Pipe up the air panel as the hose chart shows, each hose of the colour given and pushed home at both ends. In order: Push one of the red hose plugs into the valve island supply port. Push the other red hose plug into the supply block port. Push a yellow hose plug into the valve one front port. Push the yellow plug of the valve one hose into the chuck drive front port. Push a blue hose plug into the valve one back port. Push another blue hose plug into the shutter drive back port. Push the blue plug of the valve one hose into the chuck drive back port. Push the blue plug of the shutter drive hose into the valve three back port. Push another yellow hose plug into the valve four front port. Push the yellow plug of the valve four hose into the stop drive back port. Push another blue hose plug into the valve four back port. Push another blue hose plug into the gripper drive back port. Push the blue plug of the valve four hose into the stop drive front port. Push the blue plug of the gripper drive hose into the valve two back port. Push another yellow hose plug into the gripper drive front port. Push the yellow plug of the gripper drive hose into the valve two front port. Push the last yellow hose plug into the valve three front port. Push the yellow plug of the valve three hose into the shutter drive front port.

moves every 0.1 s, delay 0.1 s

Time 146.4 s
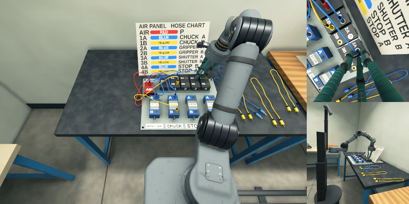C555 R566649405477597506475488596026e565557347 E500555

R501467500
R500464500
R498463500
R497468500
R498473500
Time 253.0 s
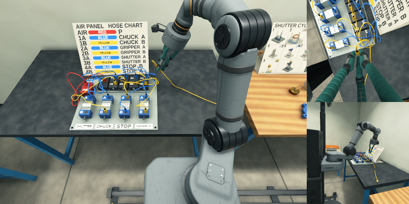C555 R501621391462593500456482588015e544547334 E500555

R446509520500478517500
R450519519498477518500
R465532515497479517500
R480541510497482515500
R490539506497486512500
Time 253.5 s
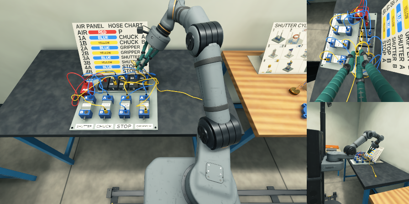C555 R479633398442578476432469566015e536569358 E500555

R494533504497489509500
R495525503498492506500
R496518502498494504500
R499509501
hold
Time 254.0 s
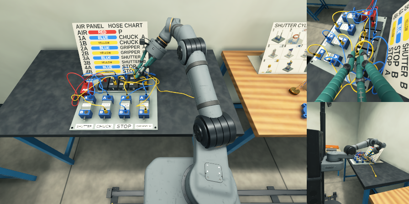C555 R476645399438570464426464557015e533585368 E500555

hold
hold
hold
R500506501
R500510501501500500500
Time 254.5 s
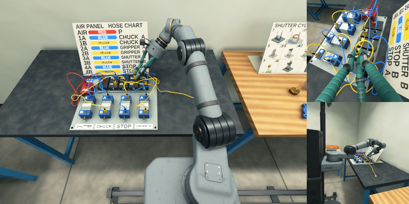C555 R476646400438571465426464558015e533586369 E500555

R500510500
R500507498
R500504494
R500502491
R500500488e505491493
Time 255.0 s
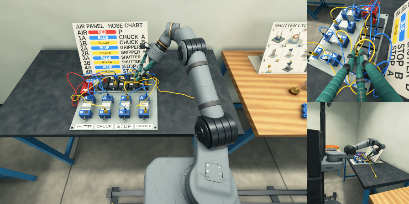C555 R476649397438571466426464557015e534583367 E500555

R500500487
R499499487
R499500487
R499500490
R500501495
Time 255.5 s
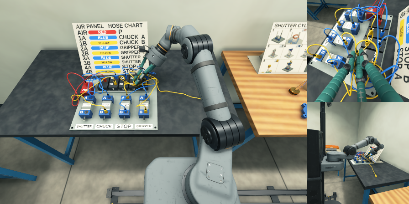C555 R476649391438571466427464557015e536578363 E500555

R500501503
R500501510
R500500513
R500500513
R501500509500500500500
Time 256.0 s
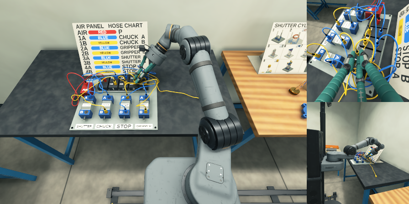C555 R476649395438571465426464557015e535582366 E500555

R501500505
hold
hold
hold
hold
R499501504
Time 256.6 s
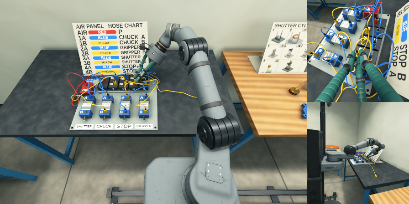C555 R476649397439571465426464557015e534583367 E500555

R498501507499500500500
R498501508
R498501508
R500500505
R501500502500500500500
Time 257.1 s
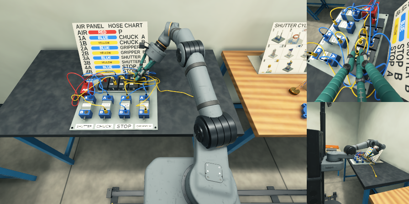C555 R475649400439570464426465557015e532589369 E500555

R502500497
R502500492
R501499491
R501498492
R500498495
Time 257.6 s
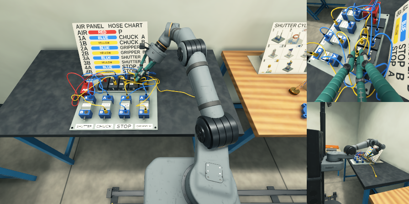C555 R476649397439570465426465558015e534584367 E500555

hold
hold
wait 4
R501499501
R501500500500500499500
R500503500
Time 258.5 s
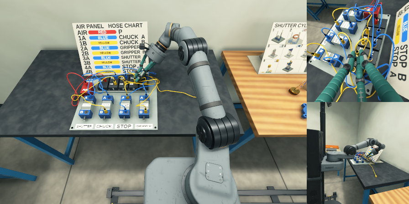C555 R476649397439571464426465557015e534584367 E500555

R499505499
R499506499
R500506499
R500506500
R500506500
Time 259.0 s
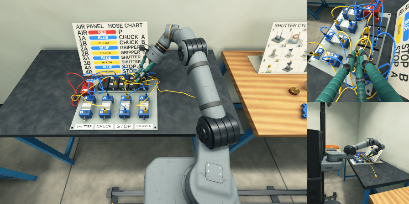C555 R476651396439571464426465558015e534584367 E500555

hold
R500504500
hold
R500504500501500498500
R500504500505499490500
R500503500510499481500
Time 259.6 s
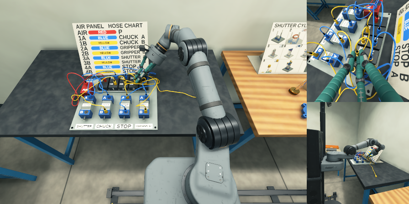C555 R476651396440572465425466557016e532582366 E500555

R500501500514500475500
R502501500516500473500
R502502501515499473500
R502504501512499477500
R502508502506500490500
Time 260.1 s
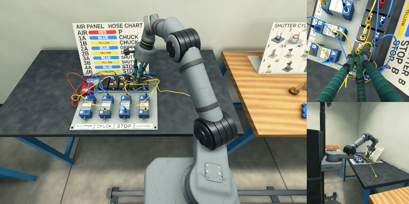C555 R475650396478597487415488550016e517568354 E500555

R504512502499500502500
R504515502
R503517502
R501514501500500498500
R502512501
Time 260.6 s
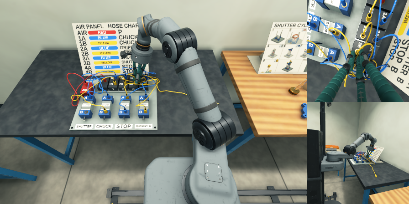C555 R475652397478597488415487550016e518569355 E500555

R502508501e500505501
R502505501
R502504501
hold
hold
R502503501
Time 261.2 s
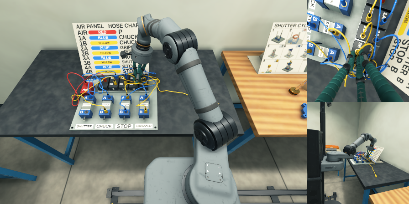C555 R475651396479597488414488550016e519570355 E500555

R502503501500500499510
hold
hold
R500500500
R500498500500500500505
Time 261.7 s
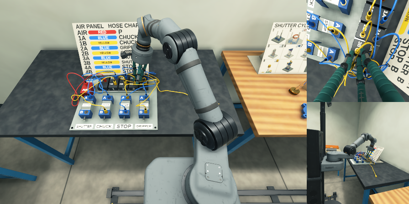C555 R476652396479597488414488550027e519570354 E500555

R501491501
R503482502500501500500
R506471501500502499500
R509461500501503497500
R515455498502506495500
